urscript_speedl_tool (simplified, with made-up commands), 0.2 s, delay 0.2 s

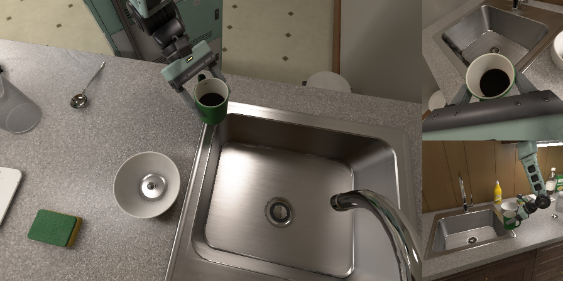R -11 484 290, 53 63 -57, -73 0 -68, 78. Camera 753, -3 93 36, 100 3 0

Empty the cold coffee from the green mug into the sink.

speedl(in_tool([0.105, -0.044, 0.197, 0.29, 0.00, -0.23]), a=5)
rq_move(98)
